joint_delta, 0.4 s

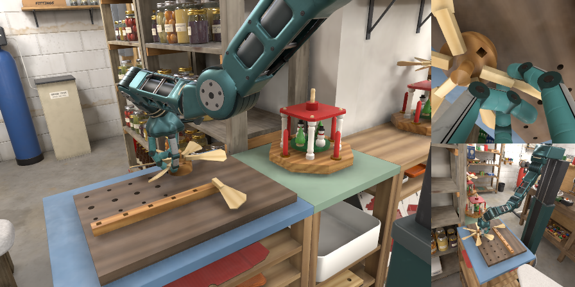R joints -30 36 59 -40 -91 -102, 544 185 862, -4 -3 -100, -62 78 0, 22, tips 0 29 107, 13 7 154, -12 7 154. Torso joints 722. Base. Camera -216 317 1213, 88 -30 -36, -35 -94 -6

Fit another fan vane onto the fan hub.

R501544417499473592485t500500500i489494495m510494495 B500500500
